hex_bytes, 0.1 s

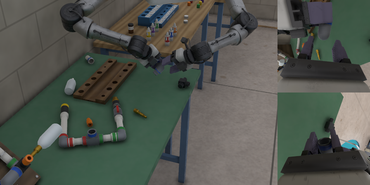R 69 770 1474, 53 73 43, 74 -65 20, 34. L 118 752 1410, -78 55 31, 62 76 19, 50. Base. Camera 1730, -1 53 84, 100 3 0

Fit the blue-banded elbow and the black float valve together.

8028047FC800800800FF67FF80380D800800800778800800800
